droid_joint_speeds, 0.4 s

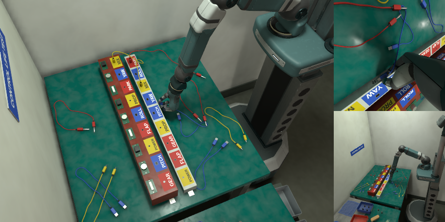R joints 0 60 105 -7 -107, 584 -39 49, 46 -58 -67, 1 76 -65, 3, tips 16 34 124, 16 61 125, 7 44 66. Torso joints 783. Base. Camera 879 729 1226, -21 -51 -83, -92 38 0

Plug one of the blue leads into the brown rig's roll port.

[0.00, -0.07, 0.05, -0.04, 0.24, 1.00, 0.000, 0.000, 0.000, -0.001, -0.004, -0.002, 0.000, 0.000, 0.000, 0.000, 0.000, 0.000, 0.000]
